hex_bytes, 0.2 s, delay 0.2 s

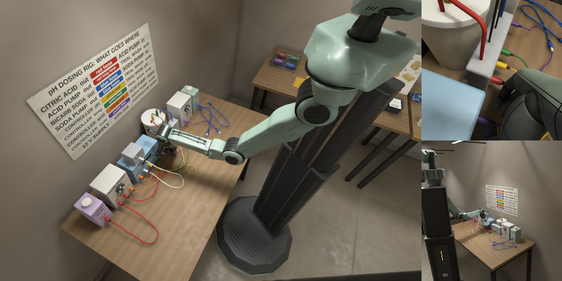R -246 1062 741, -44 87 -21, 49 43 76, 12, tips 22 35 129, 23 78 130, 8 52 89, -13 48 80. Base. Camera 1976, 2 78 62, 100 -3 0

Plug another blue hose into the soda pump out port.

76B80D7258047F77E6E58800800800800800800800800800800800800800800800
